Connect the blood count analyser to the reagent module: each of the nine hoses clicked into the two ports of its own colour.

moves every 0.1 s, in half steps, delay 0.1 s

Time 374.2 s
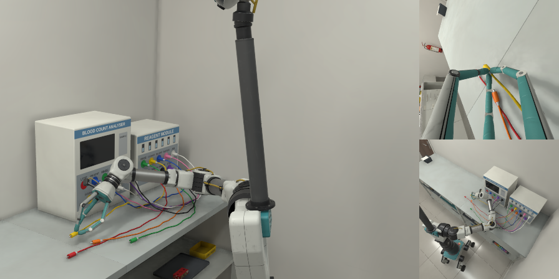C514 R394680622460562432532579553004t500493698i508504699m492504699e503656704

hold
hold
hold
hold
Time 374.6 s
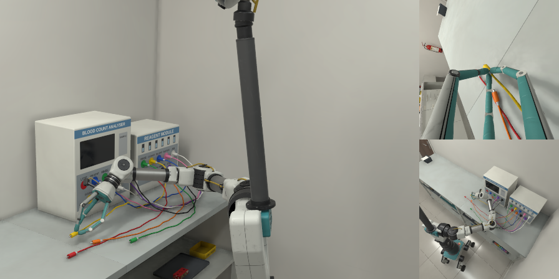C514 R394680622460562432532579553004t500493698i508504699m492504699e504652705

R510492501501508502500e516492509
R518488505501516502500e533486517
R529480514499528503500e557478527
R536478522499538503500
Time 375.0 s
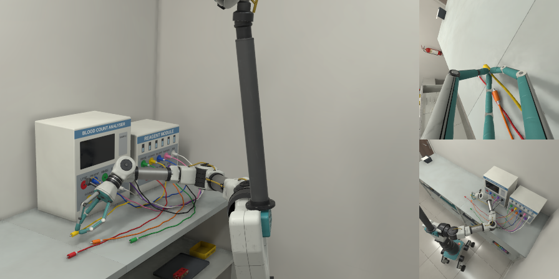C514 R395680623456562435534579551004t500493698i508504699m492504699e506651706

R538478528498544501500
R538480532498548501500
R537480533498548501500
R534482537499548503500
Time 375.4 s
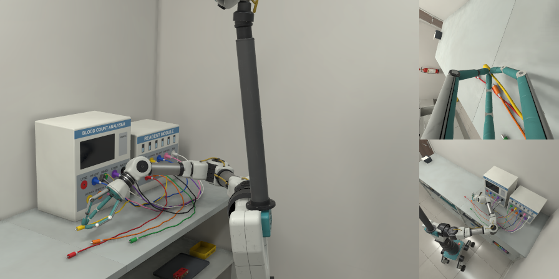C514 R400676630439560449546580539004t500493698i508504699m492504699e520645711

R533484538499548503500
R529488540499548503500
R528490539498548501500
R526490538498550501500
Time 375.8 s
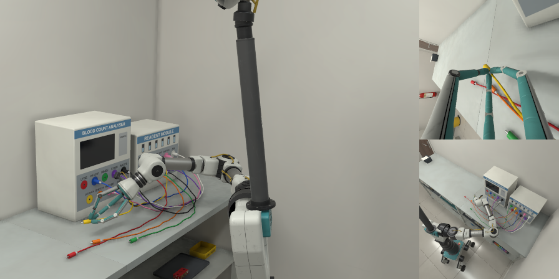C514 R404674638426559467553581525004t500493698i508504699m492504699e529642713

R524490539498550501500
R522490540499550503500
R521490542499550503500
R519490543499550503500
